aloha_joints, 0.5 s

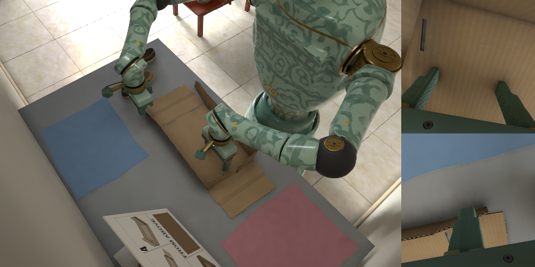R joints 101 29 -92 78 -123 103 -161, 603 -170 62, -1 1 -100, -4 -100 -1, 0. L joints 107 26 -109 103 113 -85 100, 491 93 15, 0 0 -100, -2 -100 0, 80. Torso joints 211. Base. Camera 830 430 926, -33 -41 -85, -80 60 2
[1.871, 0.451, -1.911, 1.793, 1.980, -1.485, 1.745, 0.72, 1.767, 0.509, -1.611, 1.356, -2.152, 1.803, -2.815, 0.00, 0.211, 0.000, 0.000, 0.000]

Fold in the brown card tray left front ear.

[1.855, 0.449, -1.915, 1.782, 1.962, -1.475, 1.739, 0.73, 1.714, 0.499, -1.619, 1.333, -2.166, 1.744, -2.796, 0.00, 0.210, 0.000, 0.000, 0.000]
